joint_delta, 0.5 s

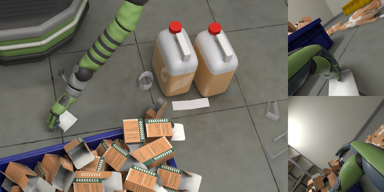R joints 41 82 4 92 -64 -87 69, 644 -251 281, 52 85 9, 83 -52 20, 118, tips 15 -28 141, 23 110 144, 6 110 144. L joints 37 95 23 87 -41 -20 -53, 593 90 25, 15 -18 -97, -69 69 -23, 4, tips 14 -37 145, 22 -54 144, 6 -57 143. Torso joints 21. Camera 1466 59 1765, -46 20 -86, 23 97 10

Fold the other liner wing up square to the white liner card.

L550510568465444634535562t501536499i501469500m500468500
